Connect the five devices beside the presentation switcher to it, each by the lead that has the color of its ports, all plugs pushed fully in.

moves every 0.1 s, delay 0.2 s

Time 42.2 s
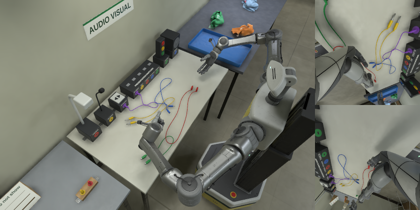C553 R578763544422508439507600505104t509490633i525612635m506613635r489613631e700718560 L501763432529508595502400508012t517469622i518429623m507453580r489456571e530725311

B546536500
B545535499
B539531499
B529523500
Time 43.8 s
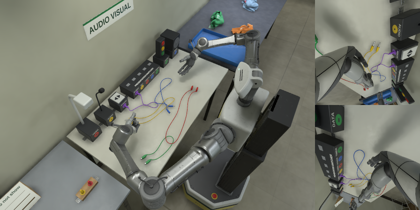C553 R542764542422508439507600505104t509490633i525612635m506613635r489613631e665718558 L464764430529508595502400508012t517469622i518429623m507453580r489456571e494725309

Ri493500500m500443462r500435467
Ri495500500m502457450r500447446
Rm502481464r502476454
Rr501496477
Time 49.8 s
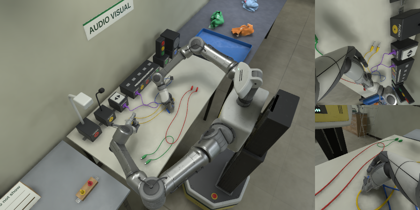C553 R528800478551586497494500400011t516531623i518570624m507547580r489543571e567714536 L464764430529508595502400508012t517469622i518429623m507453580r489456571e494725308

R488501501500500500500
R489502501r501500500
R493502501
Rt500499500
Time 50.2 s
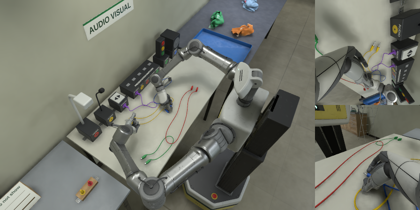C553 R524802478551586497494500400011t517531622i518570624m507547580r489543571e564717534 L464764430529508595502400508012t517469622i518429623m507453580r489456571e494725308

Ri499501500
hold
hold
R497501500t500498501
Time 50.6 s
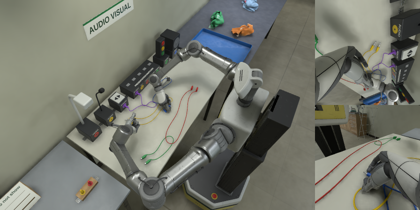C553 R522802478551586497494500400010t517532622i518570623m507547580r490544571e563718533 L464764430529508595502400508012t517469622i518429623m507453580r489456571e494725309

R494501500r499500500
R493501500i499502501
R493501500
R493501500t500498502
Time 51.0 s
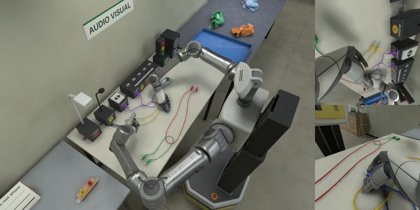C553 R521802478551586497494500400010t517532622i518570623m507547580r489543571e562718532 L464764430529508595502400508012t517469622i518429623m507453580r489456571e494725309

R493501499
Ri499501501r500500501
R499502500i499501501
hold
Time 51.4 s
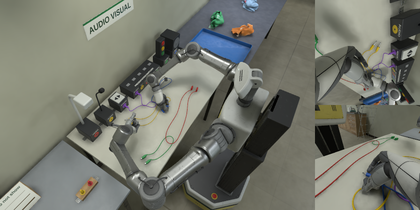C553 R518802478551586497494500400011t517531622i518571623m507547580r489543571e560719530 L464764430529508595502400508012t517469622i518429623m507453580r489456571e494725309

Rr501500500
hold
hold
R498502500
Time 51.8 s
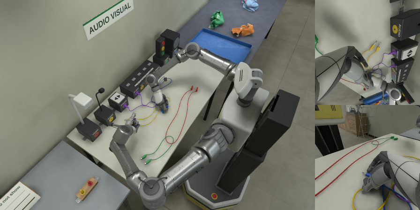C553 R517802478551586497494500400011t516531622i518571624m507547580r489543572e560719530 L464764430529508595502400508012t517469622i518429623m507453580r489456571e494725309

R494502500i499500501r500500499
R492502500
R492502500
R495502500
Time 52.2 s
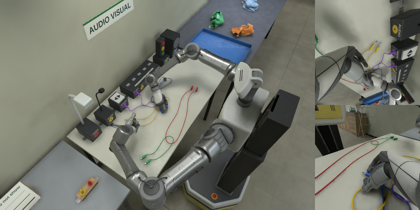C553 R516802478551586497494500400011t516531622i518570624m507547580r490543572e559720529 L464764430529508595502400508012t517469622i518429623m507453580r489456571e494725309

R498502500
Ri499502500r499500500
hold
hold
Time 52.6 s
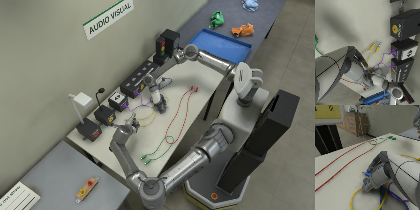C553 R513802477551586497494500400011t516531623i518570624m507547580r490543571e558721527 L464764430529508595502400508012t517469622i518429623m507453580r489456571e494725309

hold
R500501500t500503500i500497500
R498500500t501505500i501495500
Rt501505500
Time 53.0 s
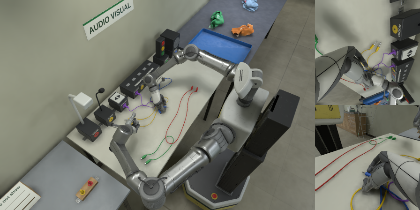C553 R513802478551586497494500400011t516531622i518570624m507547580r489543571e558721527 L464764430529508595502400508012t517469622i518429623m507453580r489456571e494725309

Rt501505500i501495500
Rt501505500i500495500
Rt501505500i500495500
Rt501502500i500499500
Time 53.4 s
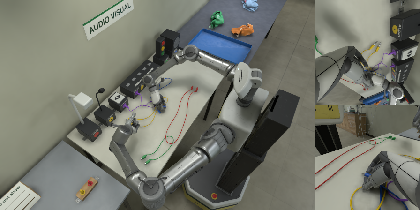C553 R512802477551586497494500400003t517536622i519565624m507547580r489543571e557721526 L464764430529508595502400508012t517469622i518429623m507453580r489456571e494725308

Rt501512495i502488494m500500498r501500499
R502496501t503523489i505478486m500500496r501500497
R502491501t503527486i505474483
R505487501t502521490i504480488m500500497r500500497
